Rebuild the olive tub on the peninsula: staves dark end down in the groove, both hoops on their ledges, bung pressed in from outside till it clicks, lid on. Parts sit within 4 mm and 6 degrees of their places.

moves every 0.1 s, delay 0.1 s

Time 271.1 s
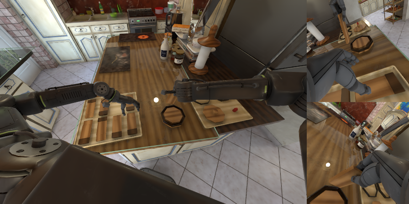C552 R530605346497598520523481595003t512528604i520542606m505545605r491535547l482535543e589540283 L467628328512596475407502464068t512501605i517421606m503421605r490420602l477419589e384565288 E518552

R524513507487522500500e484495508 L497529481518512507500
R519516505488522500500e479498511 L498524486515511506500
R512514503490518500500 L499517491511508504500
R507509501494511500500
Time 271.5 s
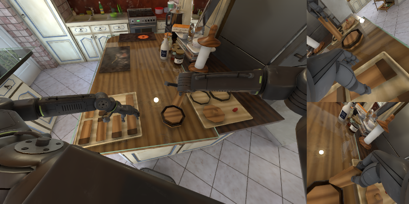C552 R538610349500600506546495588003t512528604i520543606m505545605r491535547l482535543e586539285 L465638322502600495403501476068t512501605i517421606m503421605r490420602l477419589e383566286 E518552

L500503497503502501500
L501500498
hold
hold
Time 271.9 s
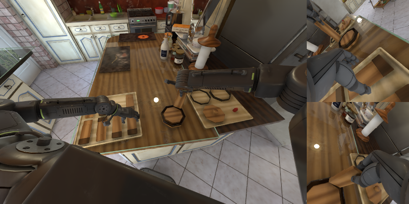C552 R540612349500600500555500584003t512528604i520543606m505545605r491535547l482535543e584539286 L465641321500600500402500480068t512501605i517421606m503421605r490420602l477419589e383566285 E518552

R500501499500505499500 L501510499
R501503500499509498500e486498506 L500520500
R501504500499512498500e482496507 L500525500
R501504500499511498500t505514496i499496498m500497499r500501500e483495506 L500523500t500497500i501501499m500503500r500502500l500502501
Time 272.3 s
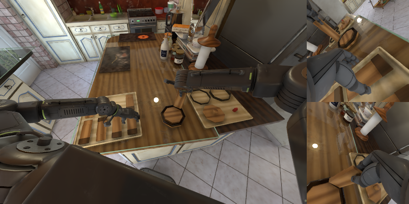C552 R540613350501600500558500581003t512528604i520543606m505545605r491535547l482535543e582540287 L465643322500600500402501480068t512501605i517421606m503421605r490420602l477419589e384568286 E518552

R501506499499508499500e487499505 L500515499t500495500i501503499m500505500r500505500l500504502
R501509498 L501507498500500501500t500495500i500504500m500505500l500504502
R501513497 Lt500495500i500506500m500505500r500505500l500504501
R500515496 L501500498t500495500i500506500m500505500r500505500l500504501
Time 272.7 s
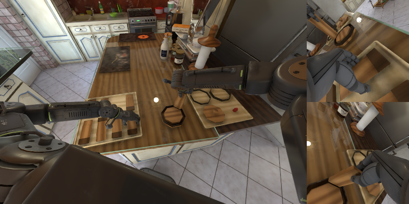C552 R540615350502600498566500575003t513528605i520543606m505546605r491536547l482535543e578539288 L465649322500600500402500480061t513498604i518424605m503424605r490424602l477423591e385571286 E518552

R499512497 Lt500495500i500505500m501505501r500505500l500505500
Lt500495500i500506500m501505500r500505500l500502499
Lt500501500i500506500m500505500r500505500
Lt500501500i500500501r500499500
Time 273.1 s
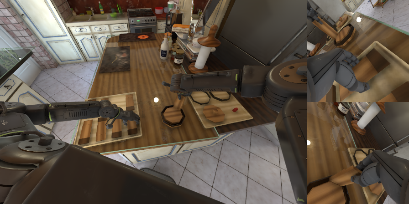C552 R540619349502600498567500575003t513528605i520543606m505546605r491536547l482535543e576541289 L465649322500600500402500480053t513494604i518430605m503428605r490429602l478430593e385571287 E518552

Li500499500m500505500l499502499
Li500501500m500499500r500500499l500504500
Lt500494500i500503500m501500500r500501500l500504500
Lt500488500i500506500m500501500
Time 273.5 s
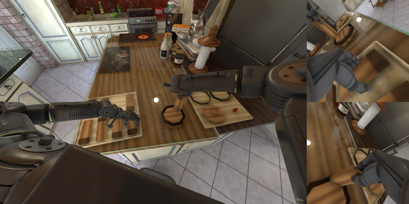C552 R540619349502600498566500575003t513528605i520543606m505546605r491536547l482535543e577541289 L465649322500600500402500480053t513496604i518430605m503432605r490429602l477432591e385571287 E518552

Lt500486500i500507500m500503500r500502500
Lt500488500i500508500m500504500
Li500509499m500505499l500501500
hold
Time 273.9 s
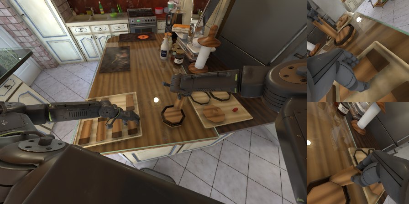C552 R540619349502600498567500575003t513528605i520543606m505546605r491536547l482535543e577541289 L465649322500600500402500480050t513493605i518431606m503431605r490430602l477434591e385571287 E518552

Rt502507498i499498499m500498499 L500497499t500488499
Rt499500500i500501500m500499500 L500492499i500507500
Rt500499500m500501500 L502483501505500501500
Rt501499500i500502501m500502500 L507473505512501503500
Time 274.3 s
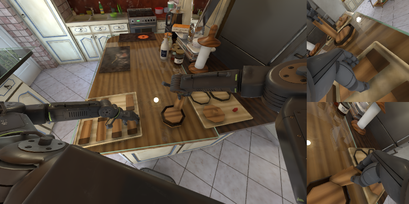C552 R540619349502600498567500575004t512527605i520543606m505546605r491536547l482535543e577541289 L465649322500600500402500480049t513493605i518432605m503431605r490430602l477435591e385571287 E518552

R501496498t501499500i500504501m500503500 L512469510519502504500
R501488498t501498500i500505501m500504500 L517471516523502506500
R501477499t500493499i500514499m500509500r500500501l500499502 L522476520524502506500
R500465499500499500500t500492499i500515499m500509500r500497503e499473495 L525480524525501506500
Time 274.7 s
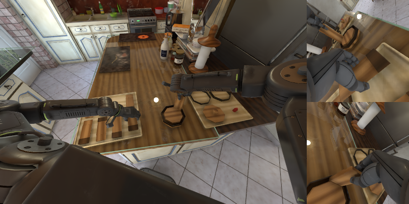C552 R540618349502600498567500575009t513525605i519544606m505549605r491536547l482535543e577541289 L468640325496598517402499482049t513493605i518431606m503431605r490430602l477435591e384569286 E518552

R495459501500494502500t500496499i500514499r500498505l501498505e498466493 L527482525525501505500
R486459505499487504500t500501500i500505500r500499503l500500503e499471493 L528483525525501505500
R478463508499481506500r500500502l500500503e501481494 L529484524525501506500
R473466510498478507500r500500502e503494497 L530484522526501506500
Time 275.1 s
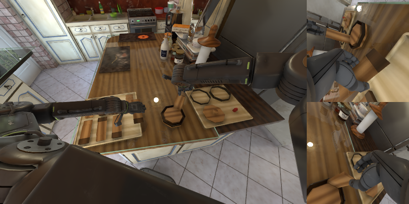C552 R538606350501600498562501578027t513519604i520559606m505557605r491534552l482533547e577532287 L476634335490590543402497483049t513493605i518431606m503431605r490430602l477435591e389576290 E518552

R471468512498477507500 L531484521526501506500
R470469512498476506500r500500502l500500501 L532483519526501506500
R467471512498475505500r500500502 L532482517525501506500
R465472512497475504500 L531481515525501506500
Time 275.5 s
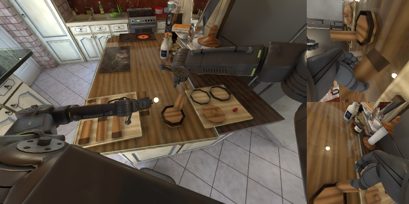C552 R528596354495600495540507591024t513521604i520558606m505558605r491534554l481534549e577529286 L486628343485573567402496483049t513493605i518431606m503431605r490430602l477435591e397586294 E518552

R465474512497476504500 L529481513525501506500
R464477512497476504500 L528481512526501507500
R465483511496476503500 L527482511526501507500
R465489509496475502500 L526482510525501507500
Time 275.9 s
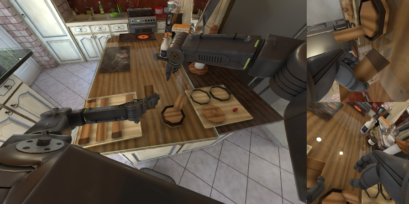C552 R517587358493599489512512599024t513521604i520558606m505558605r491534555l481534549e572530288 L495621349482550585402494482049t513493605i518432606m503431605r490430602l477435591e407595297 E518552

R470497506496477501500 L523484508523501506500
R479504502497481501500 L518487506519501505500
R488507500498487501500e491516505 L512491503513501504500
Re497513503 L507495501
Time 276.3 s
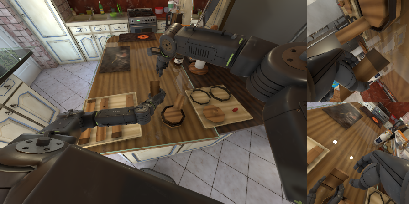C552 R506585361495598482486517598024t513521604i520558606m505558605r491534555l481534549e565535291 L503615353480525595402492481049t513493605i518432606m503431605r490430602l477435591e415601298 E518552

L504497499503500501500
hold
hold
L500500499
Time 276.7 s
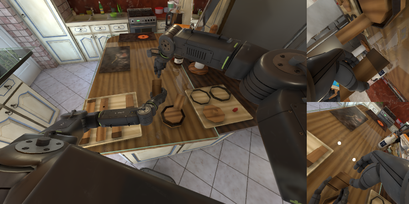C552 R505586361495598481480518596024t513521604i520558606m505558605r491534555l481534549e564538292 L504614354480518596402491481049t513493605i518432606m503431605r490430602l477435591e417601299 E518552

R501501497
R499511496499500498500e498510501
R498521494499499497500e497517503
R497529492499499497500e497521504
R498531492e501524503
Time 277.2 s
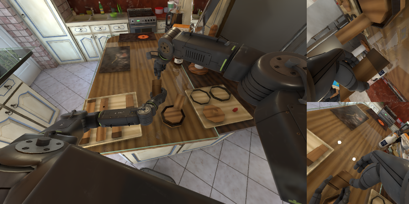C552 R504589361497598480480519596024t513521604i520558606m505558605r491534555l481534549e564540292 L504614354480519596402492481049t513493605i518432606m503431605r490430602l477435591e417602299 E518552

R499526493e501523503
R500519494e501519502
R501511495e500513502 L501499498t499488499i500507499m500504500
hold
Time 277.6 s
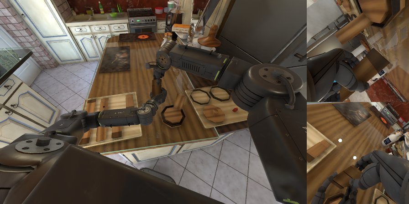C552 R504598359499598480480520596024t513521604i520558606m505558605r491534555l481534549e564547293 L504614354480519596402491481049t513493605i518432606m503431605r490430602l477435591e417601299 E518552

hold
Rt500503500i500496499m500498500l501499501
Rt500505500i500493499m500495500
Ri500494500
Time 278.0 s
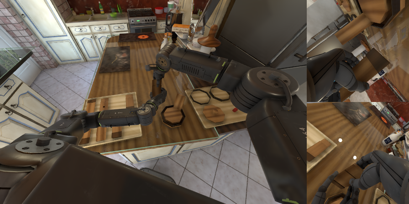C552 R504600358499598480480520596023t513522604i520557606m505557605r491534555l482533550e565548293 L504614354480519596402491481049t513493604i518432605m503431605r490430602l477435591e417602299 E518552

Rt500504500i500496500m500495500
Rt500504500i500496500m500495500
Rt500504500i500495500m500495500
Rt500504500i500495500m500495500
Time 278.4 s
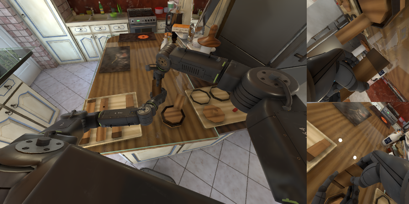C552 R504600358499598480480520596011t513527604i520550605m505551605r491534555l482533550e565548293 L504614354480519596402491481049t513493604i518432605m503431605r490430602l477435591e417602299 E518552

Rt500504500i500495500m500495500
Rt499500500i500499500m500495500
Rt500505498i500498499m500499499
Rt501510497i499496498m500498498r500500498l500500498
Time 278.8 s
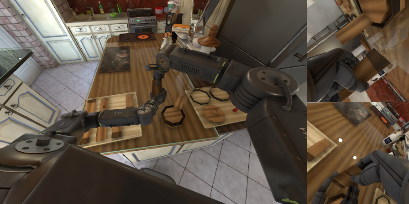C552 R504600358499598480480520596005t513529605i520546606m505546606r491534555l482533550e565548293 L504614354480519596402492481049t513493604i518432605m503432605r490430602l477435591e417602299 E518552

Rt501514495i499495498m500496497
Rr500500497l501500498 Lt499491500i499505500m500503500
Rt501512496i499494498m500494497l501501498 Lt500497500i500502500m500501500r500501500
Rr500500498 Lt500501500i500499500m500499500r500499500l500499500
Rr500500498l500500498 Lt500501500i500499500r500498500l500498500
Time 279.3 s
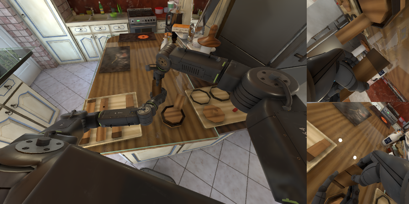C552 R504600358499598480480520596003t513531604i520547605m506546605r492534552l483533548e565548293 L504614354480519596402492481050t513494604i518431605m503431605r489430602l477435591e417602299 E518552

Lt500501500i500498500m500498500r500497500l500497500
Rr500500498l500500498 Lt500502500i500498500m500497500r500497500l500497500
Lt500505500i500493500m500493500r500494500l500493500
Rr500501498l500501498 Lt500507500i500491500m500491500r500493500l500487498
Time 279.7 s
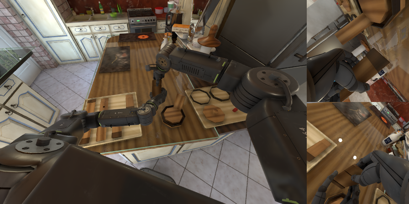C552 R504600358499598480480520596003t513531604i520546605m506546605r492534550l482533545e565548293 L504614354480519596402492481054t513495604i518429605m503429605r489427602l477432591e417601299 E518552

Lt500504500r500494500
hold
Rr500501499l500501499 L501499496
L504496484
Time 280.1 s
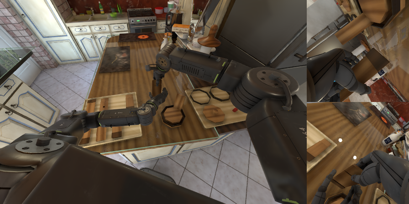C552 R504600358499598480480520596003t513531604i520546605m506546605r492534549l482534544e565549293 L504614354480519596402492481068t513501604i518421605m503421605r489420602l477419590e417601299 E518552

R503499500500498500500 L504493471499500499500
R515502508502492500500 L494493472495500498500
R529505517504485500500t502512496r500501499 L480494481489500496500
R540507522505479501500 L468497493483500494500
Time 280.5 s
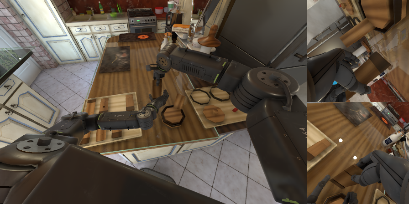C552 R505600359499598480477519595003t513531604i520546605m506546605r492535548l482535543e565549293 L504613347480520596402492481068t513501604i518420605m503420605r489420602l477419589e417603297 E518552

R546508523506476501500 L463499500479500493500
R549507520506476501500 L461501504477500493500e457459497
R551507516506475501500 L461503506476500493500
R553506510505475501500 L462506508476500493500
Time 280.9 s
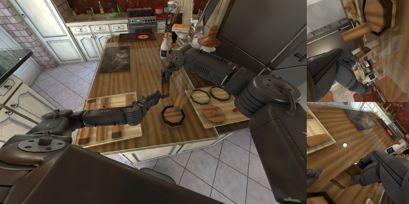C552 R519603367503599486454514588003t514531604i520546605m506546605r492536547l482535543e572554291 L493613346483542589402495483068t513501604i518420605m503420605r489420602l477419589e404594295 E518552

R555505504505475501500 L463509509476500493500
R554505496504475501500 L465512512476500493500
R553504488504475500500 L466514514475499493500
R549502477503475500500e532507484 L468516515475499493500
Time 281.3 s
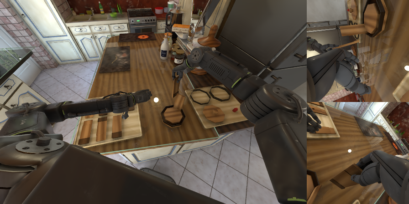C552 R536605370505600492431509572003t514531604i520546605m506546605r492536547l482535543e579559289 L481617349487566574401498485068t513501604i518420605m503420605r489420602l477419589e392580293 E518552

R544500468502475500500e536505480 L470518516475499494500
R536499459502475501500e539505477 L472520517476499494500
R528498454501475501500 L474521518476499494500
R520498450501474501500 L475521518475498495500
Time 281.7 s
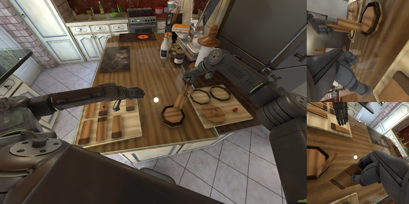C552 R551606362506600498413506550003t514531604i520546605m506546605r492536547l482535543e591561282 L470624354492585553401500484068t513501604i518420605m503420605r489420602l477419589e388571292 E518552

R511499449500474502500e529499478 L477520517475498495500
R503501451500474502500e524496480 L478520516475498495500
R495503455499475502500e517491486 L480520514475498495500
R487506461498475502500e508491493 L483521512477498495500
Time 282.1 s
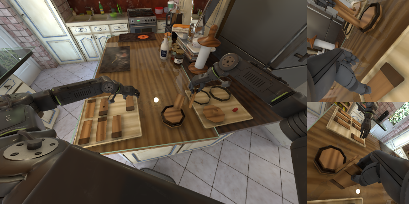C552 R556605346505600501403504523003t514531604i520546605m506546605r492536547l482535543e602562273 L462632360496596527402500482068t513501604i518420605m503420605r489420602l477419589e390571295 E518552

R481510469498475502500e498494503 L486521510479499496500
R478514483498475503500e486497514 L490517506486499497500
R479517495498478503500e479499519 L495512502
R485513502499485502500e479500519
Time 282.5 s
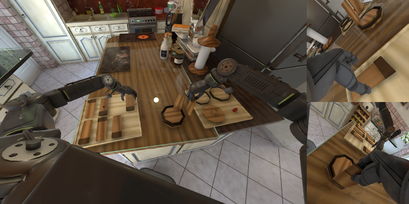C552 R551609336502600501400502494003t514531604i520546605m506546605r492536547l482535543e603560272 L457639363500600502402501480068t513501604i518420605m503420605r489420602l477419589e396576299 E518552

R492507502499492501500e486497512
R497502500 L500500498
hold
hold
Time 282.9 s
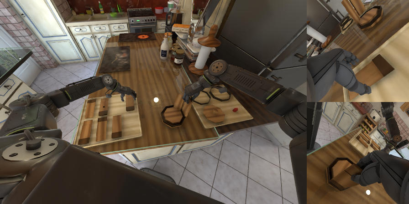C552 R547612337500600500402500481003t514531604i520546605m506546605r492536547l482535543e599559276 L456641363501600500402501480068t513501604i518420605m503420605r489420602l477419589e396577299 E518552

hold
R498502502500499500500 L501510499
R495504504500498500500e489499509 L501520499500501501500
R495505505e488497510 L501524499
